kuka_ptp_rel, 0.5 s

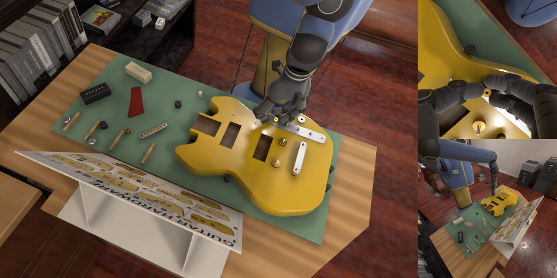R joints 117 5 -105 107 -70 21 50, 619 171 63, 0 0 -100, -80 60 0, 2, tips 0 -16 159, 15 5 158, -15 13 160. Torso joints 549. Base. Camera 1154 244 716, -47 -24 -85, -56 82 8

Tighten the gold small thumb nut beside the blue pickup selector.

PTP_REL {A1 2.62, A2 -0.50, A3 -3.35, A4 -0.22, A5 4.18, A6 1.79, A7 -37.08}
GRIP(12.0)
SET_thumb({thumb_x 0.0, thumb_y -10.8, thumb_z 3.2})
SET_index({index_x 0.0, index_y 5.4, index_z 0.0})
SET_middle({middle_x 0.0, middle_y 10.8, middle_z 3.1})
